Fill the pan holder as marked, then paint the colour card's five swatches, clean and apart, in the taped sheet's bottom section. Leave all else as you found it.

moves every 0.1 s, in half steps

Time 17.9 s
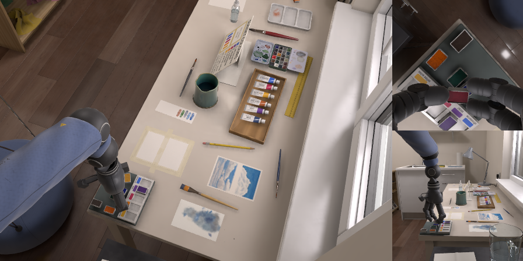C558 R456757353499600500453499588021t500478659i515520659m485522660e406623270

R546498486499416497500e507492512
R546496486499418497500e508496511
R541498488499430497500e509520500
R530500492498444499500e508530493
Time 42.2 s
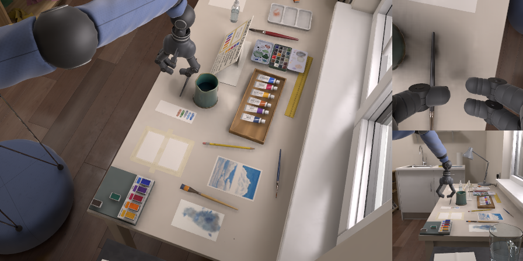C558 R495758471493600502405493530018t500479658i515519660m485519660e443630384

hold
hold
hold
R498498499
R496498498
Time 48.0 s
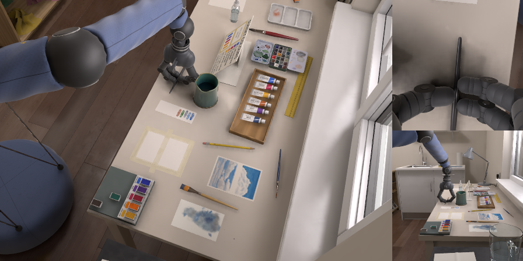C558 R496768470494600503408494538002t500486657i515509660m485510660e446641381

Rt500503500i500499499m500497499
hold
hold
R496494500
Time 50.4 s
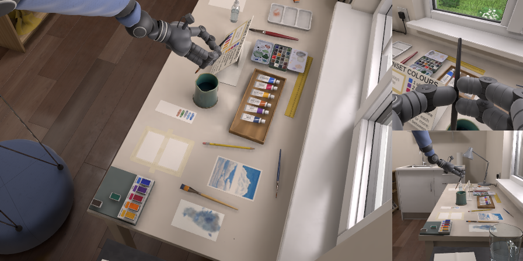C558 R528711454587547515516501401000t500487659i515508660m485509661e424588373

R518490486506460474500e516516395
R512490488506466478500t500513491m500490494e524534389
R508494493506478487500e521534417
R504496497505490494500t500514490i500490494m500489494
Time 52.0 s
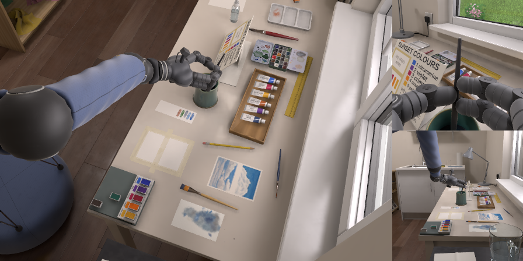C558 R527731451587535534536500407000t500487659i515508661m485509661e440625333

R500504533e514542504
R517498510
R525498479
R515498459e492500465
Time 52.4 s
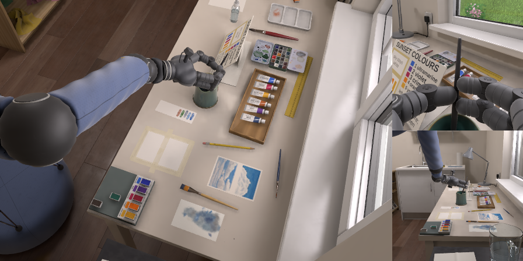C558 R531732451588534534536500407000t500487659i515508661m485509661e441630332

R497496463e494520451
R478496494e501534465
R475488519e505528489
R493458525
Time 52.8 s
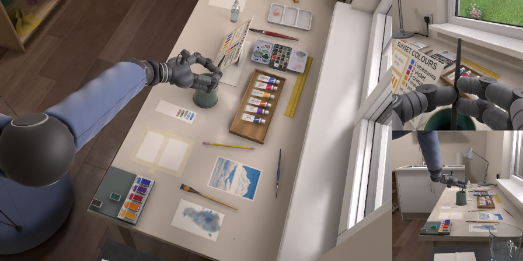C558 R528730450587534534537500407000t500487659i515508661m485509661e441633325

R509426518
R512410508
R506416501
R502436490
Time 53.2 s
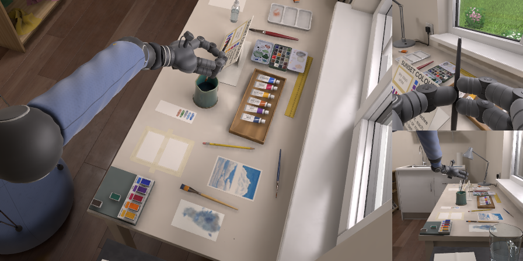C558 R530713451587534534536500407000t500487659i515508661m485509661e438626323

R501460474499502502500
R501482443497506505500
R498494415497506507500
R499502395497508507500t500518486m500487493e467490425
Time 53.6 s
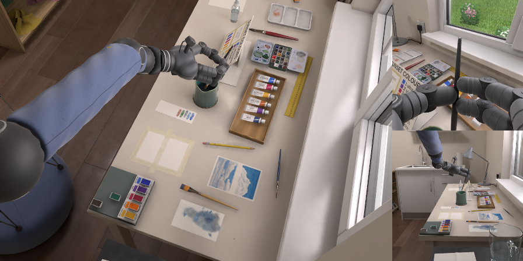C558 R530710436587538531533500406000t500487659i515508661m485509661e434622314

R499502385496508509500e462490420
R498502382496508509500e458492416
R493500379498510510500e456498415
R486502380498510510500e453498418
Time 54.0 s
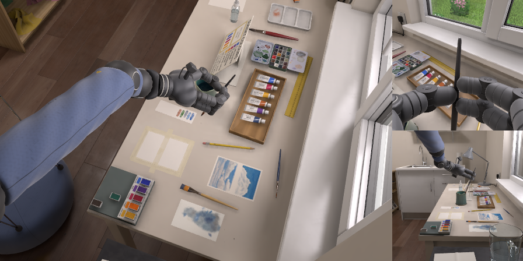C558 R529711410586544524527501404000t500487659i515508661m485509661e425620296

R479500381497510507500e449496421
R471500384497512505500e446500422
R465500386498512504500e443504420
R464500388498512504500e440506421
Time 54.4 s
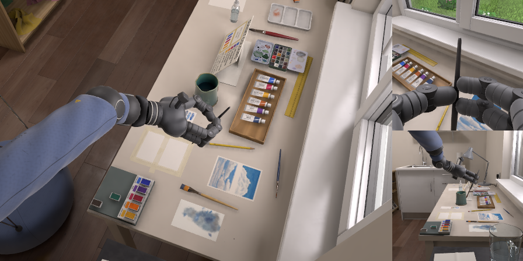C558 R523712384586548517519500402000t500487659i515508661m485509661e412619278

R459504399498508504500
R447516420498504504500e441546415
R434530442498500504500e446568417
R425546467499494502500e450566428
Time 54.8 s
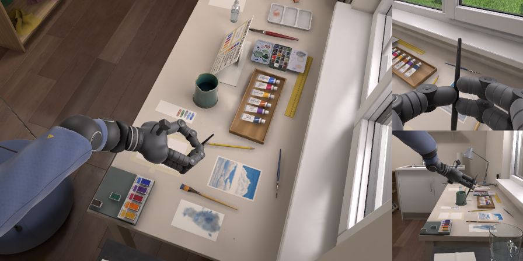C558 R511717368585550516518500402000t500487659i515508661m485509661e399627261

R417552488500490500500
R415554497500488500500
R421552498500488500500
R441538499500490500500e462544460
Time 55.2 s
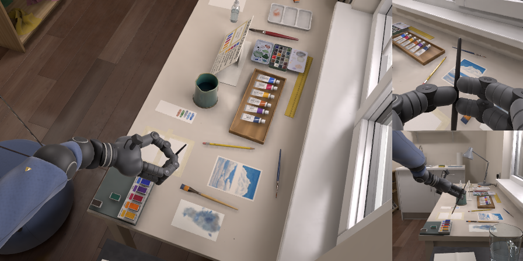C558 R494729367584550522526500403000t500487659i515508661m485509661e390638250

R461524499500494500500
R481508502
R494500504500498500500
hold
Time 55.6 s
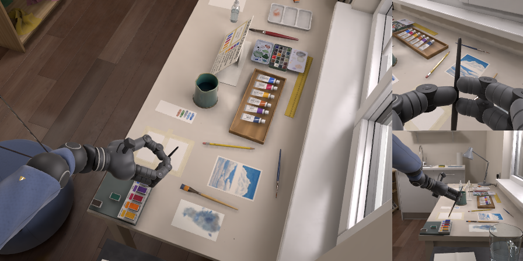C558 R490731367583550524528500404000t500487659i515508661m485509661e387642247

hold
hold
hold
hold
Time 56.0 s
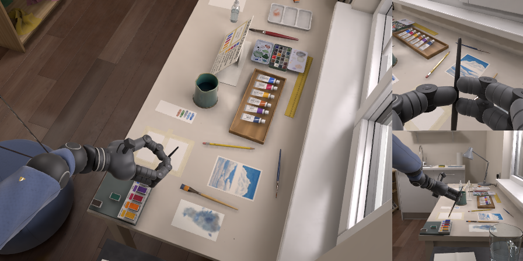C558 R490731367583550524528500404000t500487659i515508661m485509661e387642247

R498496504
hold
hold
R498504504
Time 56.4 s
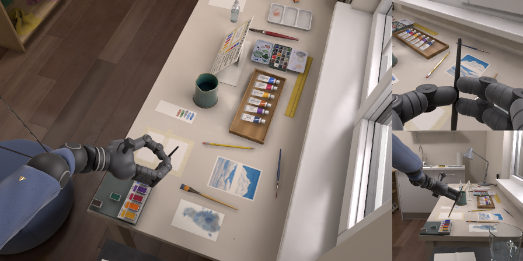C558 R490731367583550524528500404000t500487659i515508661m485509661e387642247

R500512504t500518485m500488494
R500516504
R500512504
R498510504
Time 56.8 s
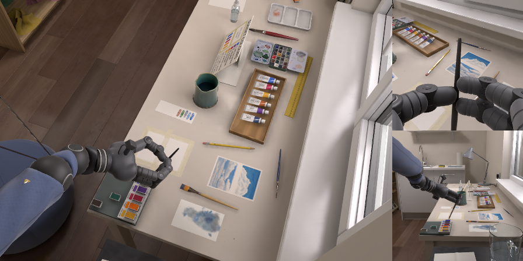C558 R491734368583550524528500404000t500487659i515508661m485509661e388644247

R499508502
hold
hold
hold
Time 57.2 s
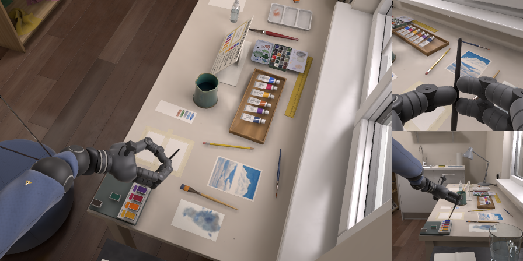C558 R491735368583550524528500404000t500487659i515508661m485509660e389645247

R504496500
R507496499
R500496504
R489496510
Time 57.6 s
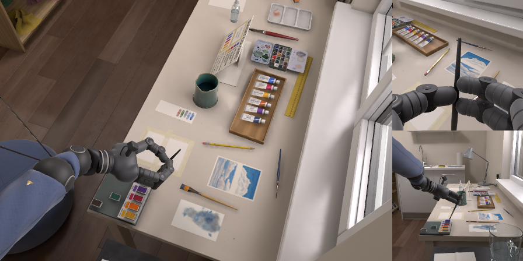C558 R491735368583550524528500404000t500487659i515508661m485509661e389645247

R480496510
R480496506e494502495
R494496499e492498494
R507498494
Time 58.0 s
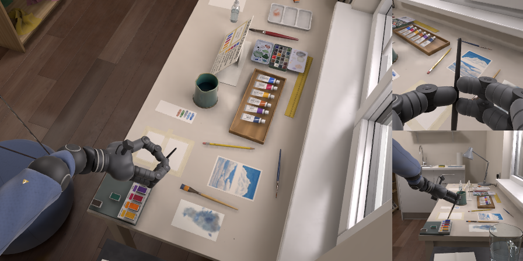C558 R489735368583550524528500404000t500487659i515508661m485509661e388644247

R516500494
R516498499
R504496506
R489496510
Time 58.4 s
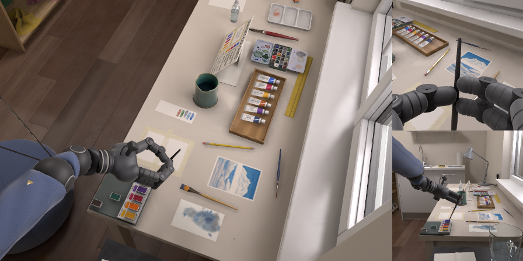C558 R491735368583550524528500404000t500487659i515508661m485509661e389644247

R480496510
R480498504
R494498499
R507496494
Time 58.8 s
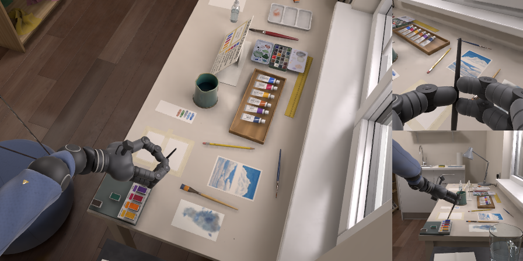C558 R489735368583550524528500404000t500487659i515508661m485509661e388645247

R516496494
R518494500t500519484i500488493m500488495
R510482502
R501470507499498502500e496478503
